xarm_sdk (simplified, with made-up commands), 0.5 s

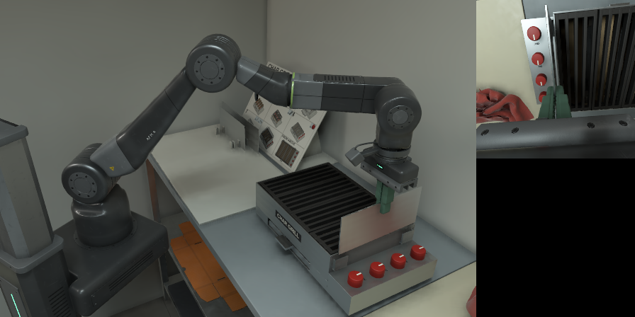R 289 -654 1072, 4 -2 -100, 50 87 0, 2. Base. Camera -492 -814 1603, 72 49 -48, 55 -83 -2
arm.set_servo_cartesian([289.3, -653.8, 1072.2, 179.9, 2.3, 150.1])
arm.set_gripper_position(19)
base.move(0.0, 0.0, 0.0)

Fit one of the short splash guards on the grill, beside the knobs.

arm.set_servo_cartesian([287.3, -648.7, 1051.2, 179.9, 1.8, 150.0])
arm.set_gripper_position(3)
